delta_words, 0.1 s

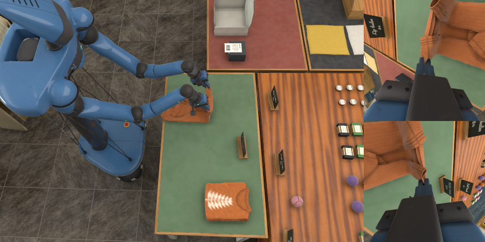R 75 1528 810, 50 87 0, 87 -50 -3, 4. L 82 1528 961, 50 86 -4, -86 50 3, 5. Base. Camera 1699, -4 90 43, 100 5 0

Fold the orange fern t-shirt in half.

R left 17 up 14 tipright 4 close 3 L left 18 up 13 tipright 3 open 2 B500500500
